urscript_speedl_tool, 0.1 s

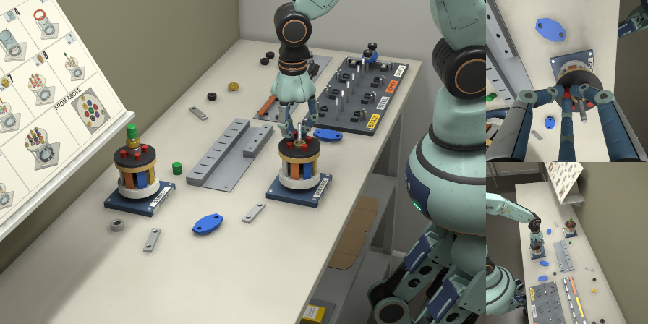R 79 838 1479, 0 100 0, 45 0 -89, 11, tips 0 -14 146, 12 7 146, -12 7 146. Base. Camera 977, -2 52 85, 100 4 0

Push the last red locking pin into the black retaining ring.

speedl(in_tool([-0.006, 0.000, -0.131, 0.00, 0.00, 0.00]), a=5)
rq_move(227)
set_thumb([0.000, 0.000, 0.000])
set_index([0.000, 0.000, 0.000])
set_middle([-0.009, 0.005, 0.001])
set_base([0.000, 0.000, 0.00])
